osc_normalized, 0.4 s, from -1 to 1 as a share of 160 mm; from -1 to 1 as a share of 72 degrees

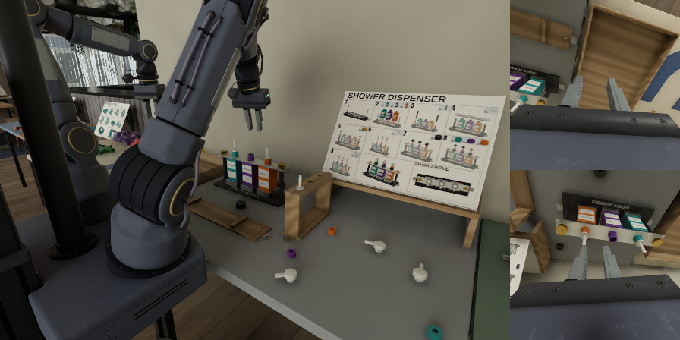R 525 -42 267, 27 7 -96, -26 97 0, 22. L 372 298 280, 0 0 -100, -19 98 -1, 38. Base. Camera -163 -608 444, 72 60 -35, 63 -77 -2

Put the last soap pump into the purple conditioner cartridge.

[-0.194, -0.534, -0.071, -0.006, 0.029, 0.001, 0.59, 0.000, -0.002, 0.000, 0.000, 0.000, 0.000, 0.31, 0.000, 0.000, 0.000]
